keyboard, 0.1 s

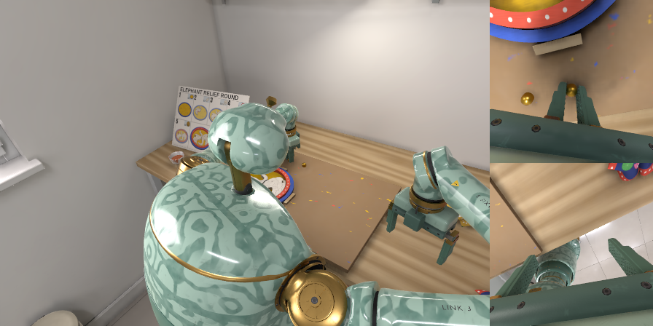R 312 601 463, 0 100 0, 57 0 -82, 110. L 90 763 1069, 1 100 0, -38 0 92, 17. Base. Camera 1597, -8 58 81, 99 13 0

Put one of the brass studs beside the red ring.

L> r8 x17
